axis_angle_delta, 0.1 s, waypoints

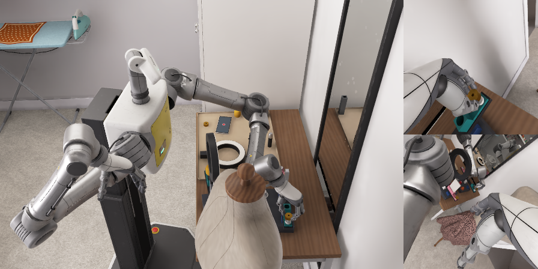R 129 -428 570, -3 -22 -97, 76 63 -17, 104, tips 9 -10 133, 25 112 135, 7 113 135, -11 113 131. L 650 -113 186, 2 -6 -100, -97 25 -4, 22, tips 15 -30 134, 26 -68 135, 6 -67 136, -11 -47 60. Base. Camera 588 -1190 1515, -19 73 -65, 98 22 -4

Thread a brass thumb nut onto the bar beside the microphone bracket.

right position: 0.0 0.0 0.0; rotation: -0.03 0.75 -0.67 0.3; thumb: 0.0 0.0 0.0; index: 0.0 0.0 0.0; middle: 0.0 0.0 0.0; ring: 0.0 0.0 0.0
left position: 0.0 0.1 -0.1; rotation: 0.17 -0.11 -0.98 0.7; gripper: 0.7; thumb: 0.1 -1.3 -0.3; index: -0.1 0.7 -0.2; middle: 0.0 0.6 -0.2; ring: 0.0 0.0 0.0
base: 0.0 0.0 0.0
